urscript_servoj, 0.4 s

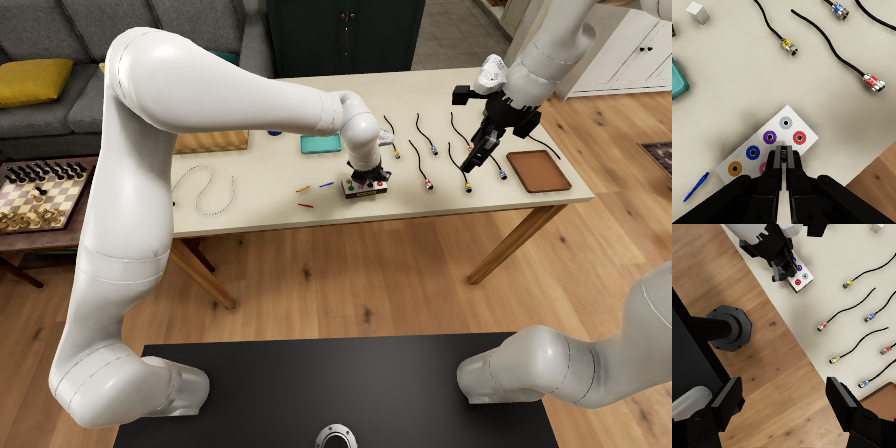R joints -26 9 -28 93 -3 73 59, 451 -300 277, 10 13 -99, 87 -49 2, 85. L joints 34 45 -16 80 31 33 147, 577 -123 74, 37 -24 -90, -54 -84 0, 4. Camera 14 -2 693, 54 -2 -84, -3 -100 0
servoj([-0.4492, 0.1546, -0.4924, 1.6271, -0.0550, 1.2754, 1.0345]) # right
rq_move(0) # right
servoj([0.6002, 0.7937, -0.2823, 1.3897, 0.5350, 0.5810, 2.5643]) # left
rq_move(244) # left

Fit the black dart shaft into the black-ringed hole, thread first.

servoj([0.6044, 0.8074, -0.2723, 1.3999, 0.5450, 0.5563, 2.5524]) # left
rq_move(255) # left
